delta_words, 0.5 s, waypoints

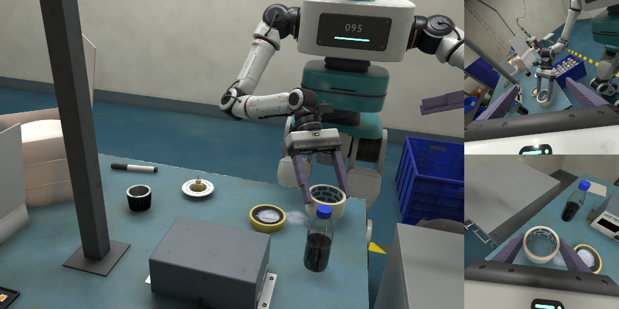R 247 523 810, 19 68 -71, -96 0 -27, 90. L 444 296 836, -89 37 27, 41 39 82, 128. Camera 586, 2 46 89, 100 -4 0

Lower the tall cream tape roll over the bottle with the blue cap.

R left 8 up 112 near 28 cw 2 close 8 L right 0
